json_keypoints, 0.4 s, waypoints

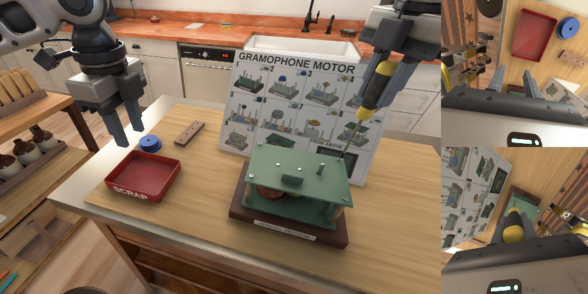R 512 -124 293, 0 0 -100, -79 -61 0, 29. L 360 284 223, 0 0 -100, 100 2 0, 38. Base. Head 18 41. Camera 120 26 456, 72 24 -66, 31 -95 0
{"right": {"points": [512.1, -124.0, 413.3, 531.1, -109.4, 293.2, 492.5, -139.3, 293.3]}, "left": {"points": [360.1, 284.5, 343.4, 389.7, 284.5, 223.4, 331.3, 283.5, 223.3]}, "base": [0.0, 0.0, 0.000], "head": [0.317, 0.715]}

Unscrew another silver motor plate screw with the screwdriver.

{"right": {"points": [509.6, -124.2, 413.2, 528.4, -130.2, 293.2, 491.3, -118.3, 293.1]}, "left": {"points": [360.1, 284.6, 343.2, 389.6, 284.6, 223.3, 331.2, 283.5, 223.1]}}
